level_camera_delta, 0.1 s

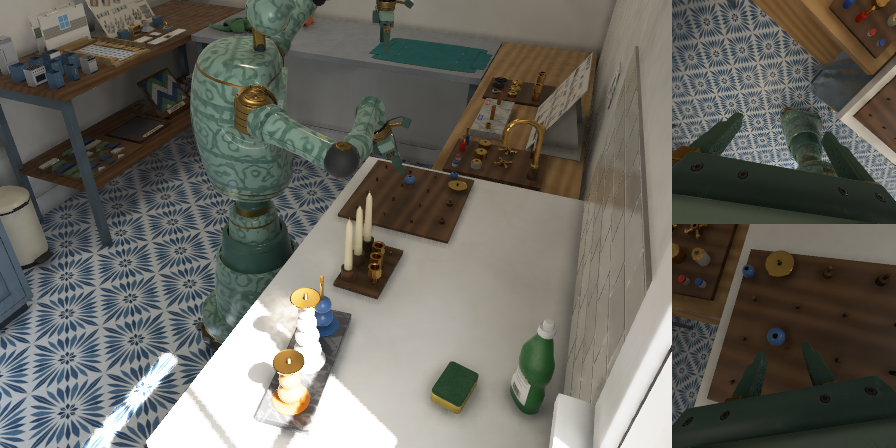R 205 860 1506, 49 87 1, 2 -1 -100, 48. L 177 632 1983, 1 100 0, 3 0 -100, 110. Base. Camera 945, 0 59 81, 100 -1 0

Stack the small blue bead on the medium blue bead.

R505506511501499500500 L500500500 B500500500
